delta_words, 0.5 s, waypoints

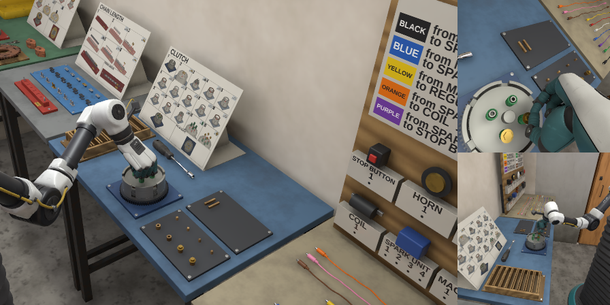R -194 895 1159, -10 98 17, 90 17 -40, 0, tips 17 40 106, 19 50 107, 7 45 63, -10 43 56, -22 42 51. Base. Camera 1852, 4 57 82, 100 -7 0

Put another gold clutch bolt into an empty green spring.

R left 1 down 2 cw 4 open 6t500491501i498511501m500499509r500498507l500498505 B500500500
